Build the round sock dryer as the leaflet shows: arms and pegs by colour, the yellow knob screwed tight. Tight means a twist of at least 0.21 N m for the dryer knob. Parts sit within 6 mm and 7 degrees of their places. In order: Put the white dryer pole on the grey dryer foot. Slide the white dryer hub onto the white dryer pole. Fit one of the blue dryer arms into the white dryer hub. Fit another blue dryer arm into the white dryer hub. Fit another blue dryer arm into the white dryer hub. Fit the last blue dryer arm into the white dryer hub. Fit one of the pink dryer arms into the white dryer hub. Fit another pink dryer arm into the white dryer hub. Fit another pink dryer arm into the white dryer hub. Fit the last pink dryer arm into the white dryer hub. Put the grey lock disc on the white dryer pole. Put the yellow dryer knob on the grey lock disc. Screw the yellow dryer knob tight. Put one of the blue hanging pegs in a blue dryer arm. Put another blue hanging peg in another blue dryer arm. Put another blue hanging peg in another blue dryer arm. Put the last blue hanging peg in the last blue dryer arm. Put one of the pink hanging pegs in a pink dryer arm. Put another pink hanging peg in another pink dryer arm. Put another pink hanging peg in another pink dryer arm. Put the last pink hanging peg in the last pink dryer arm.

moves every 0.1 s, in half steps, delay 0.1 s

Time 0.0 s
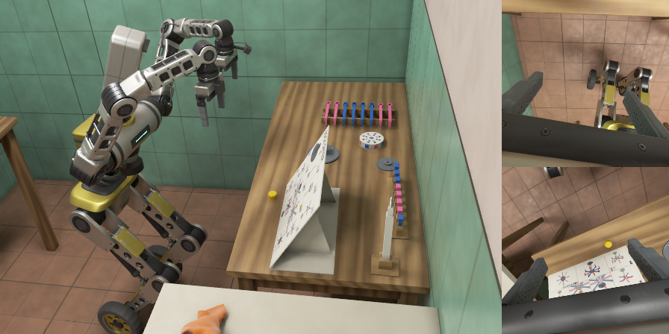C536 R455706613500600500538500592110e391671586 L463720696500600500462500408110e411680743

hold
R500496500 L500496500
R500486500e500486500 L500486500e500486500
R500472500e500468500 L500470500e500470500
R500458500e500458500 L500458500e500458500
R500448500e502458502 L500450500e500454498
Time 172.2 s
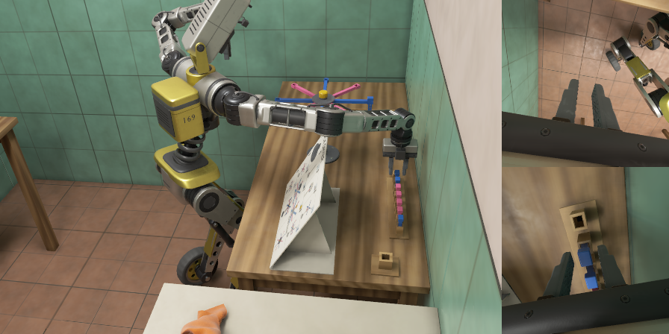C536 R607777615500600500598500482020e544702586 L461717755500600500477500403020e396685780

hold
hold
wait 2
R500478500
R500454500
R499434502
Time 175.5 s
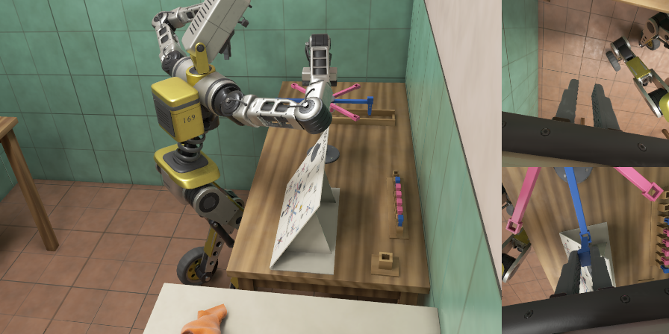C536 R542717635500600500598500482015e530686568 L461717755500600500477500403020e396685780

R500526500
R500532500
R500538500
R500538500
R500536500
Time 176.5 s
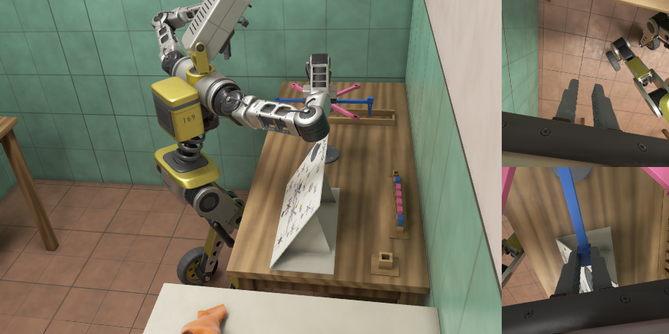C536 R542731635500600500598500482015e529690565 L461717755500600500477500403020e396685780

hold
hold
R500500500500500500513
hold
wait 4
R500480500
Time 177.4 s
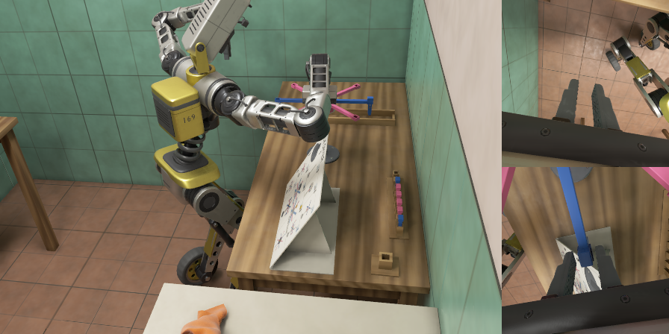C536 R542731635500600500598500482028e529690565 L461717755500600500477500403020e396685780

R504462499
R519458491
R541468480
R569488468
R592508455500500500506
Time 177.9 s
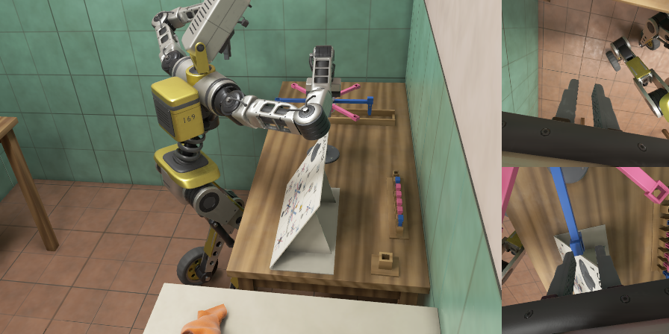C536 R548723632500600500598500482028e529690566 L461717755500600500477500403020e396685780

R603528450
R604542448
R601554450
R598564453
R593574456e513500514
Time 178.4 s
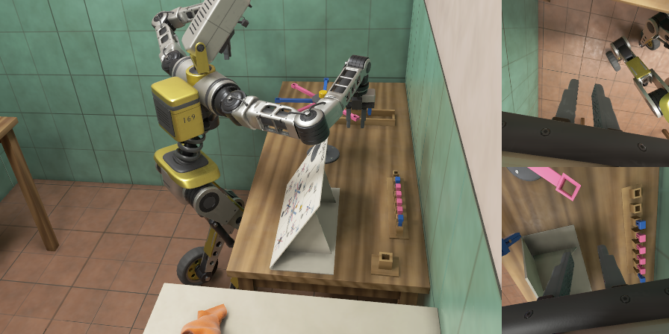C536 R578735618499600500598501482034e530693566 L461717755500600500477500403020e396685780

R589580458
R584584461499502498500
R577592461
R570592466
R560588471
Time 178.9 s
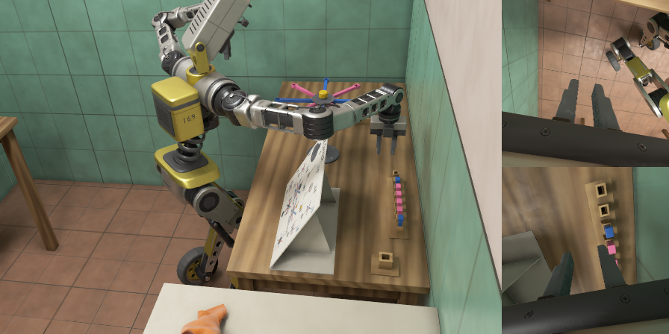C536 R599758607499600500598501481034e536695574 L461717755500600500477500403020e396685780

R540574482
R521554491
R507528498
hold
hold
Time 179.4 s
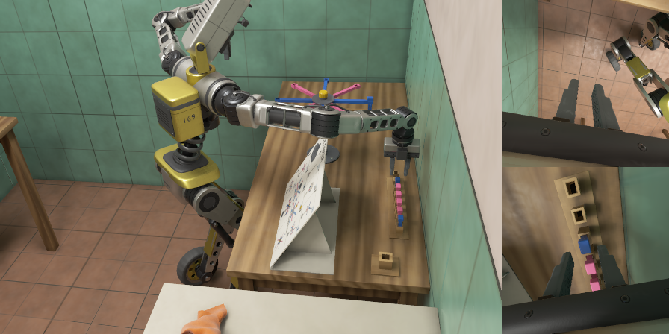C536 R605770605500600500598500481034e540698579 L461717755500600500477500403020e396685780

hold
R501514502500498500500
R501528502500496500500
R501532502
R499528502
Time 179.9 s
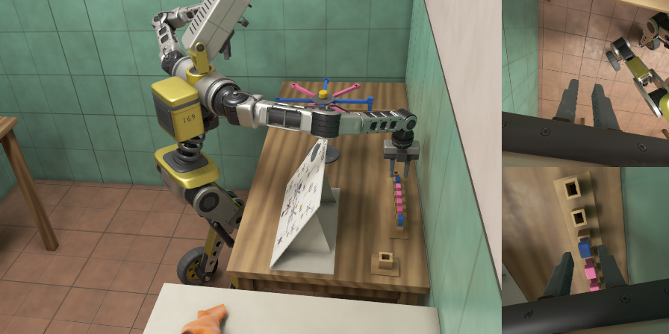C536 R605773605500600500599500483034e540700580 L461717755500600500477500403020e396684780

R500518500
R500506500500500500466
hold
R500500500
hold
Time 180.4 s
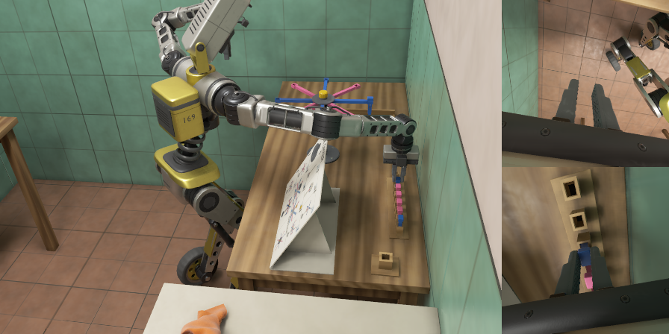C536 R605776605500600500599500483015e541701580 L461717755500600500477500403020e396684780

hold
hold
R500478500
R500454500
R499432502
R499420502e492470492
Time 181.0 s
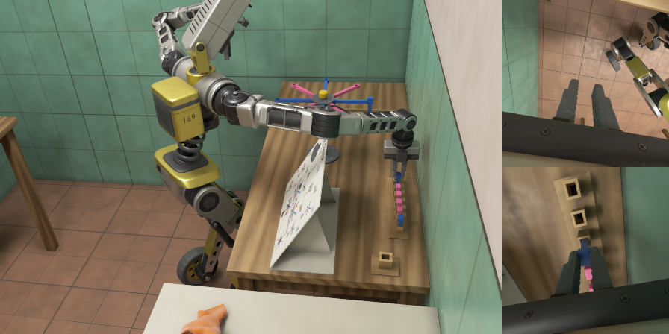C536 R605766605500600500599500483015e540698579 L461717755500600500477500403020e396684780

R495404509e493464494
R491390518
R486386534
R480390548
R474396563
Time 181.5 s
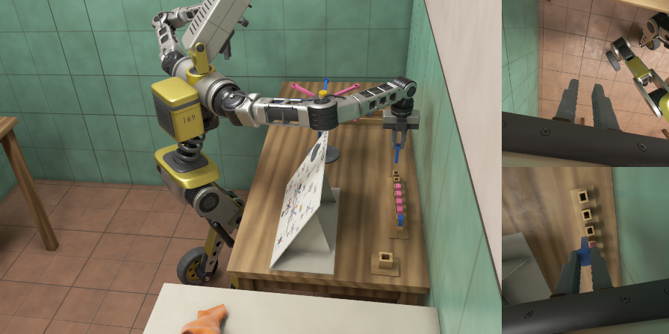C536 R602739612500600500599500483015e538689579 L461717755500600500477500403020e396685780

R469404574
R464412583
R463420589e506456539
R459428594
R458434598502502501500
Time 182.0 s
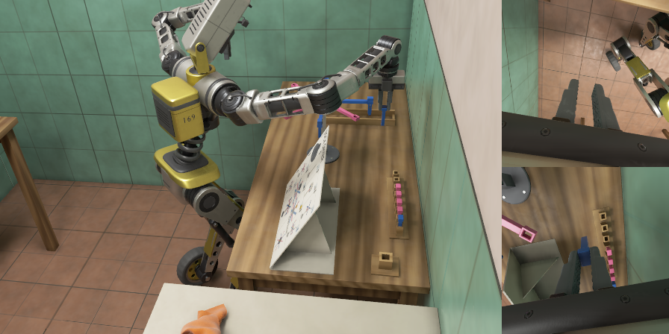C536 R591714637500600499598500483015e540678588 L461717755500600500477500403020e396684780

R457442602
R456450606500500500500
R455460610
R452470611e499468577
R452482613e496472580
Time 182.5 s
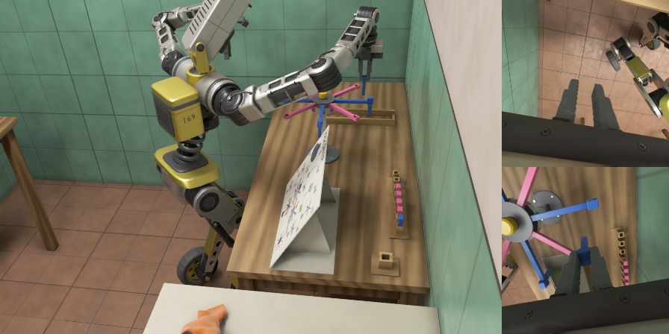C536 R580703664500600499598500482015e542669607 L461717755500600500477500403020e396685780

R451492615e496480582
R453506616
R453518616
R452526613
R452530611
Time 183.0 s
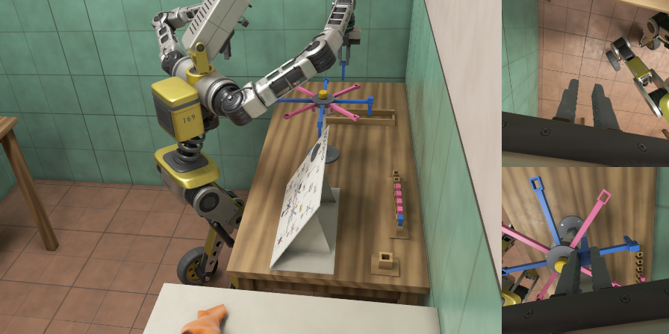C536 R566706698500600499598500482015e540667631 L461717755500600500477500403020e396685780

R453532607
R458534598
R469532572
R481526545
R492514521
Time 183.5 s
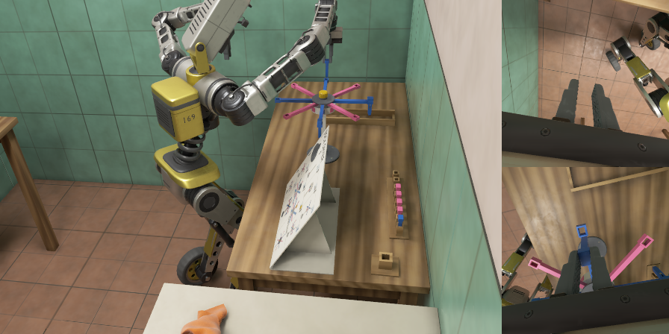C536 R557714717500600500598500482015e535671650 L461717755500600500477500403020e396685780

hold
hold
hold
hold
R502504499500502500500
R504510499
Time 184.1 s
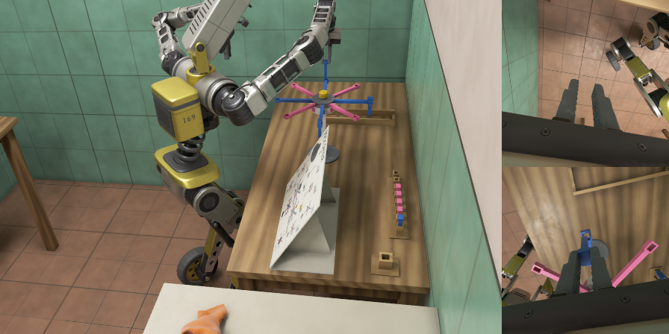C536 R557714718500600500598500482015e535672651 L461717755500600500477500403020e396685780

R504516501
R502518501
R500526500
R500534500
R500538500
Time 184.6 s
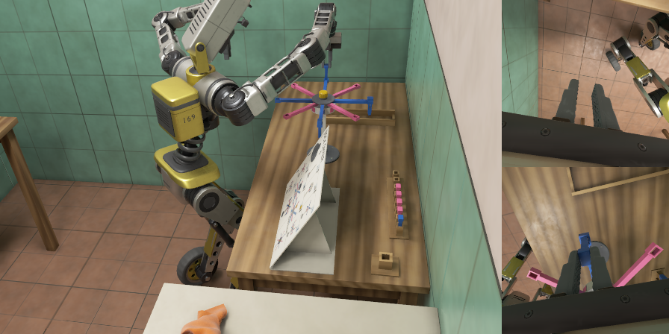C536 R558721718500600500598500481015e536674650 L461717755500600500477500403020e396685780

R500538500
R500538500
R500536500e505510495
R500528500e503504497
R500518500
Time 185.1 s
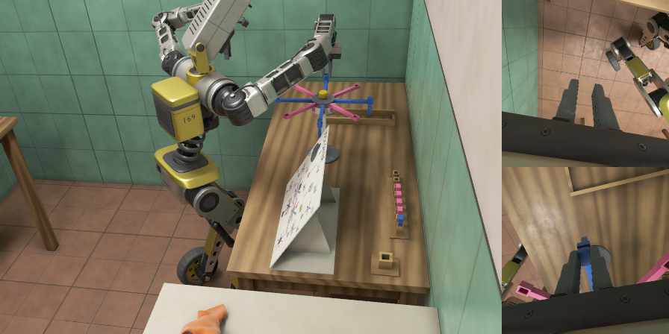C536 R558730718500600500598500481015e538677649 L461717755500600500477500403020e396685780

R500510500
hold
hold
R500500500500500500513
hold
hold
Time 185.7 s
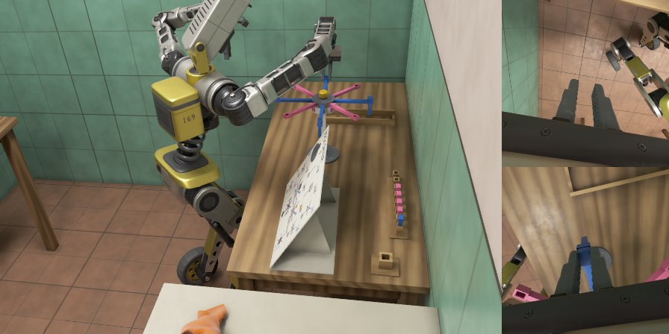C536 R558731718500600500598500481028e538678649 L461717755500600500477500403020e396685780

hold
hold
hold
hold
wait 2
R501482498
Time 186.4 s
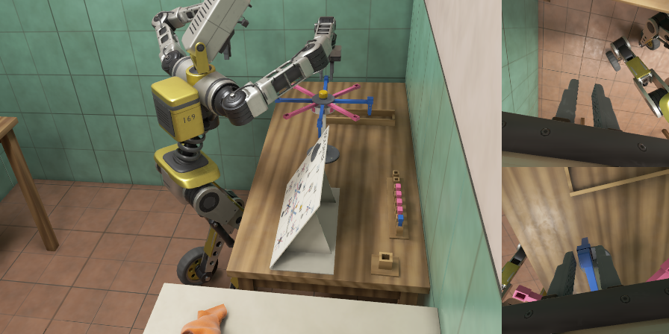C536 R558731718500600500598500481028e538678649 L461717755500600500477500403020e396684780

R500466492
R508466465
R516474434
R525480403
R526484385
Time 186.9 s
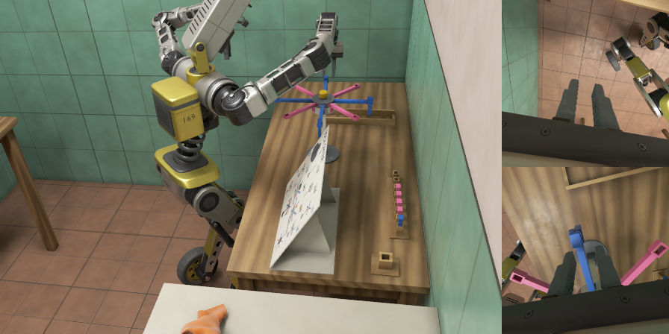C536 R560724708500600500598500482028e542673635 L461717755500600500477500403020e396685780

R528486377498500501500
R529488375496500501506
R529490375493500502500e498498398
R529494373491500502500
R529498373491500502500
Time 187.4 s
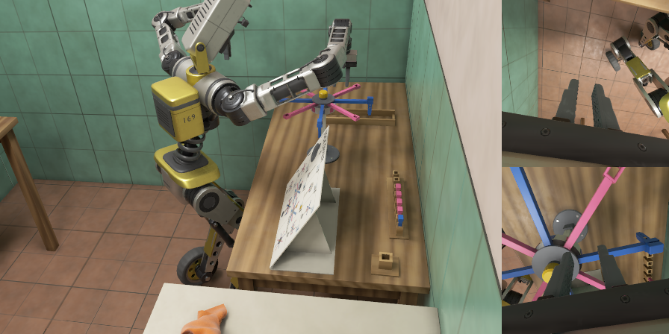C536 R569721671500600497598500482034e543673606 L461717755500600500477500403020e396685780

R529504373493500502500
R531512376493500502500
R530518378491500502500
R528526377491500502500e475530425
R528532379493500502500e472530430
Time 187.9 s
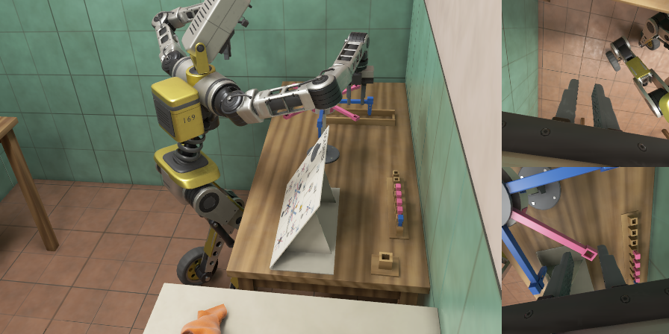C536 R576724641498600491598500482034e539681583 L461717755500600500477500403020e396685780

R527538381493500502500e474534439
R529542383491500502500e472536444
R527548383492500500500
R526552385492500500500
R525558389493500502500
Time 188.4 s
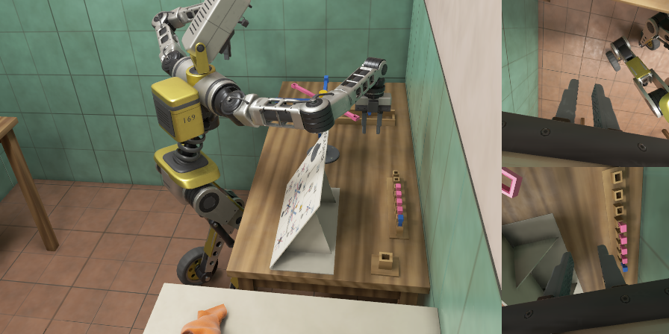C536 R583735608497599485598500482034e531691568 L461717755500600500477500403020e396685780

R526560391494500500500
R526562391494500500500
R526564393494500500500
R525566395
R525566397
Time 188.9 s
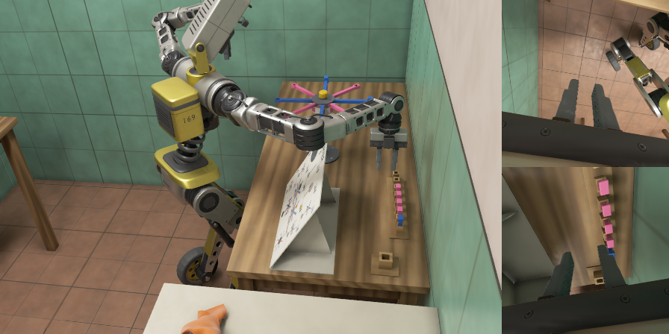C536 R591754576496598480598501482034e526698561 L461717755500600500477500403020e396685780

R524564401
R522560413
R517548438
R513534462
R507518483
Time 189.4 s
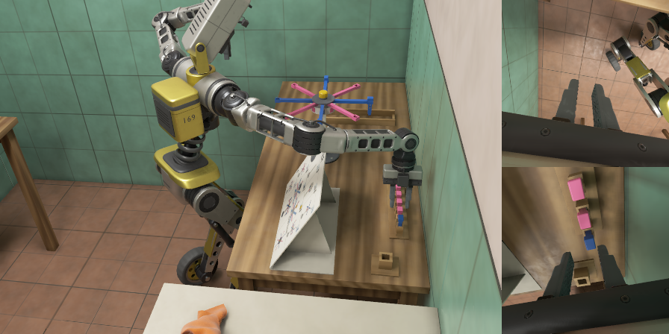C536 R595768556496598480598501482034e527700563 L461717755500600500477500403020e396685780

hold
hold
hold
R501514502
R501528504500498500500
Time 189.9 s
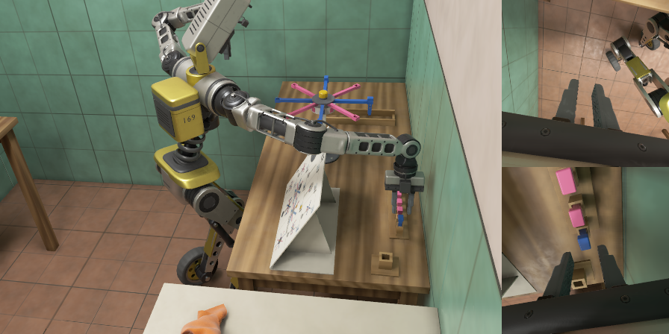C536 R596770555496598480598500482034e527700563 L460717755500600500477500403020e396685780

R501532504
R501528502
R502518501
R500506500500500500466
hold
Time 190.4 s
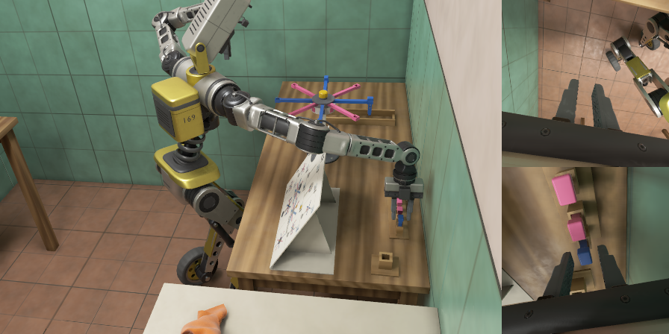C536 R596776556496598479598500483016e529701565 L461717755500600500477500403020e396685780

R500500500
hold
hold
hold
R500478500
R500456500
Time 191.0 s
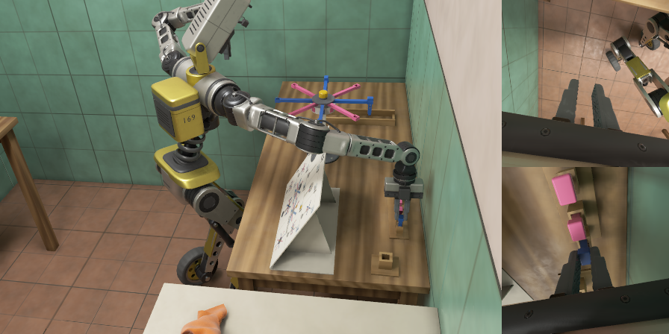C536 R596775556496598479598500483015e529701564 L461717755500600500477500403020e396685780

R499438502
R497428503500496500500
R490416520500488500500
R483410539500482500500
R473412561499478502500
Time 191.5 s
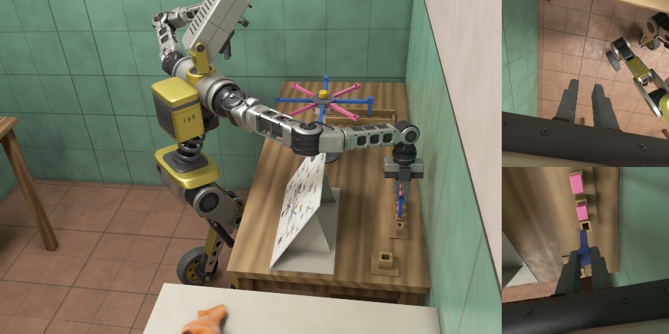C536 R594754560499598480600499490015e523700559 L461717755500600500477500403020e396685780

R466420578499474502500
R461430589499470502500
R457436594499468502500
R456442598501468502500
R457446600502466501500
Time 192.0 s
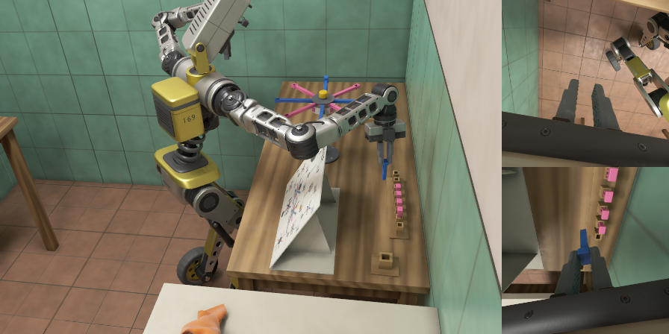C536 R584735583504598479598500518015e522699558 L461717755500600500477500403020e396685780

R454450604502464501500
R452452605499464502500
R450456604499462502500
R446460603501462502500e523464527
R440464602501462502500
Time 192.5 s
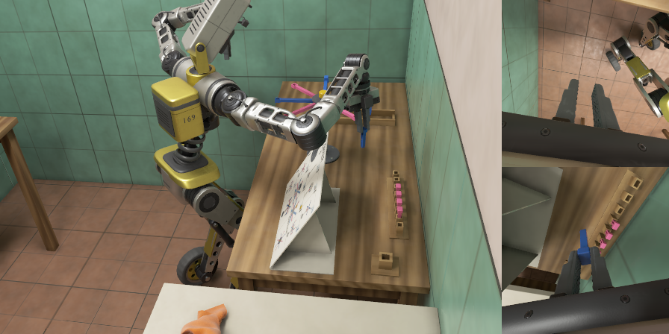C536 R571722610511598482587499550015e527693564 L461717755500600500477500403020e396685780

R438466601501462502500
R434472602499462502500
R432474601501462502500
R428478600501462502500e526452555
R425484597501464502500e519442559
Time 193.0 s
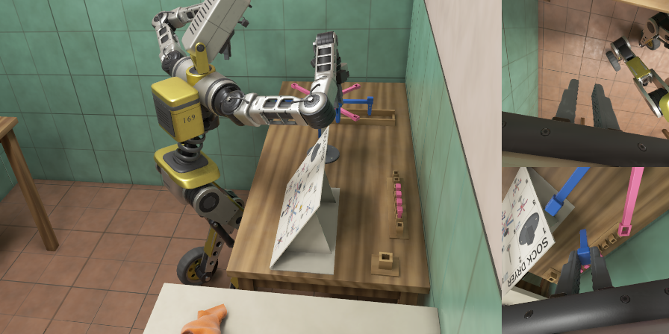C536 R553714637517598486564500577015e535681576 L461717755500600500477500403020e396685780

R419488596499464502500e515438566
R416492593501466502500e514446575
R414496592501468502500e513450580
R414500590501468502500e508452590
R412502592501470502500e502454596
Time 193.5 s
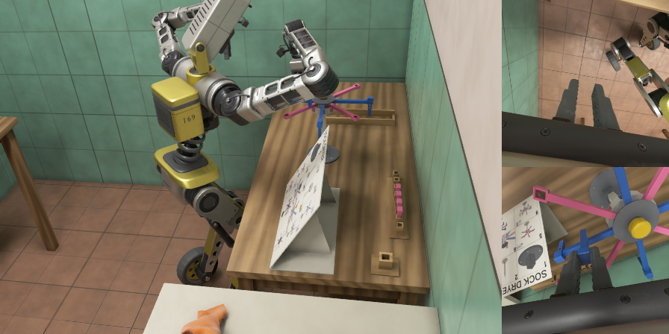C536 R529711664521598492535500594015e538666597 L461717755500600500477500403020e396685780

R413504590501472502500e496460603
R416504586501474502500e492466604
R422508578501480502500e488474596
R440512558501488502500e487484575
R461514537e490492551
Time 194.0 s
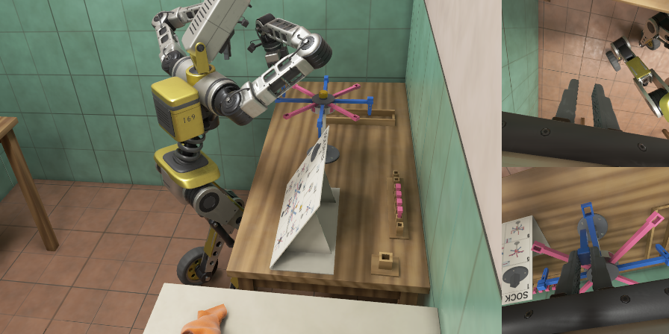C536 R511713682522598496519500598015e536658621 L460717756500600500477500403020e396685780

R480510519e495496526
R494506507499500502500
hold
hold
R498504499
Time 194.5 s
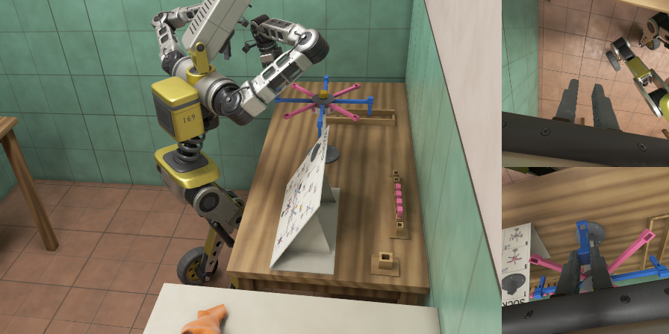C536 R509714684521598496518500598015e535657625 L461717755500600500477500403020e396684780

R496508499
R498514499
R498518499
R500526500
R500534500
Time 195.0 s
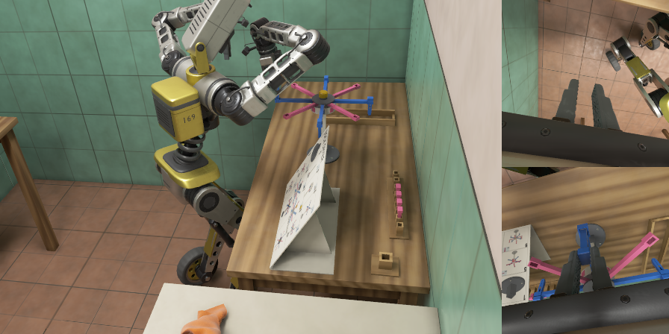C536 R508718684521598496518500598015e536659626 L461717755500600500477500403020e396684780

R500538500
R500538500
R500538500
R500536500
R500528500
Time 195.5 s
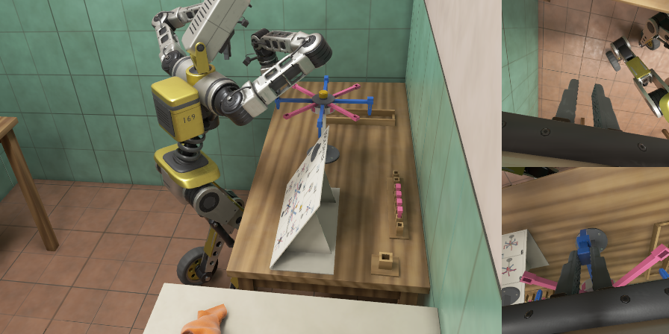C536 R508729684521598496518500598015e538663628 L461717755500600500477500403020e396684780

R500518500e499502502
R500508500
R500502500
hold
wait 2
R500500500500500500513
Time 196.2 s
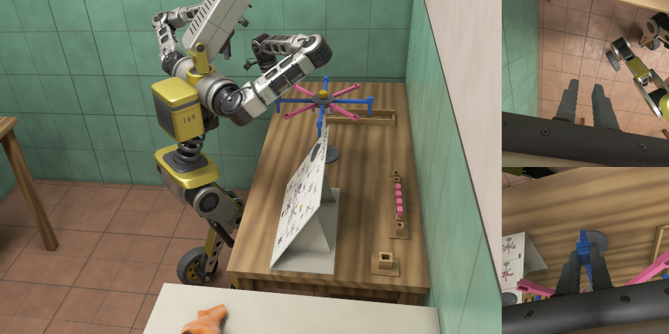C536 R508731684521598496518500598015e538663629 L461717755500600500477500403020e396685780

hold
hold
hold
hold
hold
R500480500500502500500
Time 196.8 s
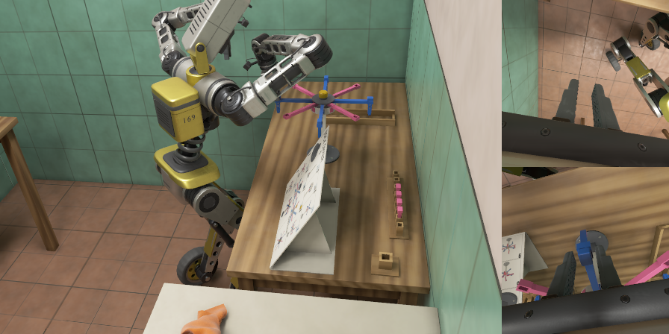C536 R508731684521598496518500598028e538663629 L461717755500600500477500403020e396685780

R505460495500504500500
R522452479500510500500
R543456458500516500500
R568462436500524500500
R582470421499530502500e506518390
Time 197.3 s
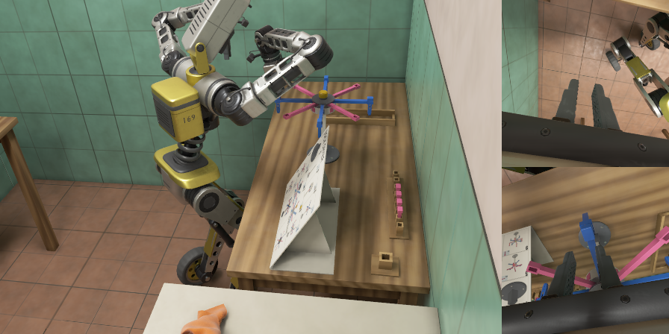C536 R515721678520598495527500596028e539663615 L461717755500600500477500403020e396685780

R589478413501536504500e501528386
R591484411503540505506e497540393
R593494412503540505500e491546400
R593502414503542505500e486546411
R591512413503544505500
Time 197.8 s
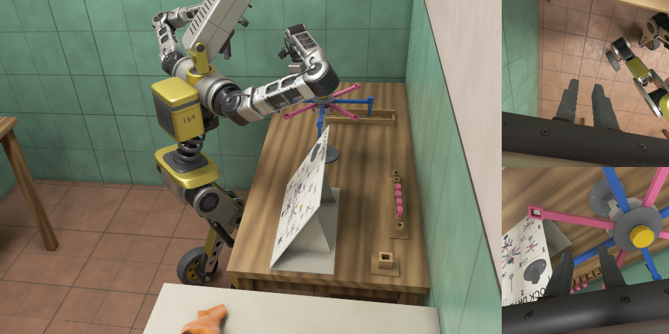C536 R539716655513599491558500581034e537673586 L461717755500600500477500403020e396685780

R591522413503546505500
R590534415505546505500
R589544419505546504500
R585552420506546502500
R584558424506546502500
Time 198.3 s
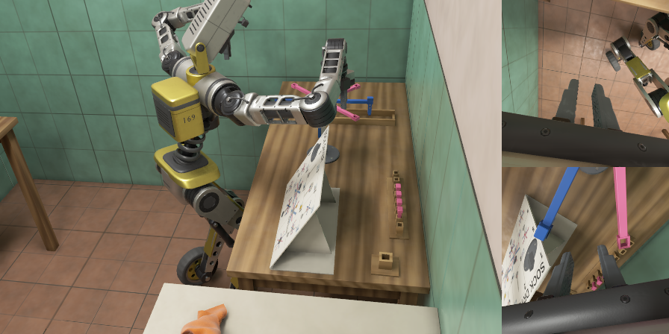C536 R565726630503600494589500546034e532687570 L461717755500600500477500403020e396685780

R583566426506544502500
R580572429506544502500
R578576430506542500500e493514490
R575578432504540499500
R575580432502538499500
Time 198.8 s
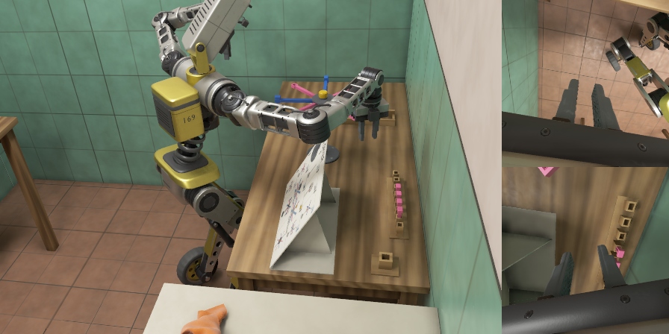C536 R584743612499600499599501511034e530694566 L461717755500600500477500403020e396685780

R575584434501536498500
R569584438501532498500
R561582446499526498500
R544570462499516498500
R526552480
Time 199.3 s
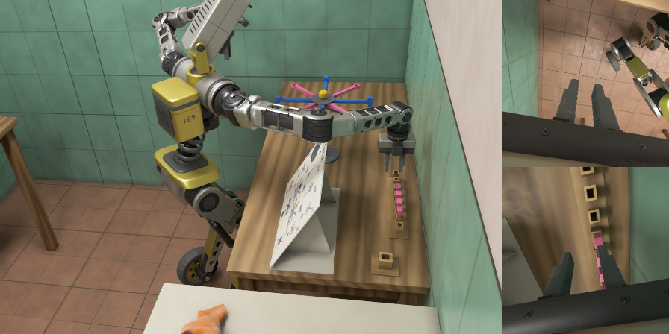C536 R601765596499600500598501482034e535697572 L461717755500600500477500403020e396685780

R510526493
R504508499
hold
hold
R499514504
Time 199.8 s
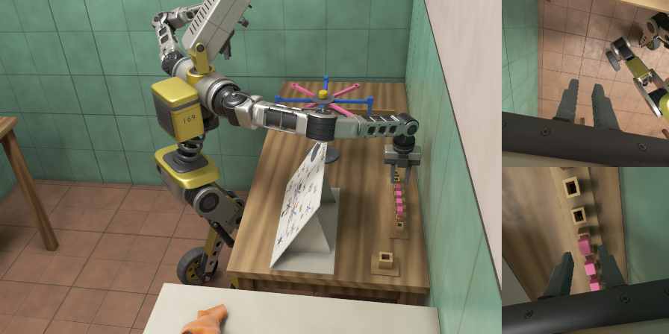C536 R603770595500600500598501481034e536698574 L461717755500600500477500403020e396685780

R498528506
R499532504
R500528500
R500518500
R500506500501500498466
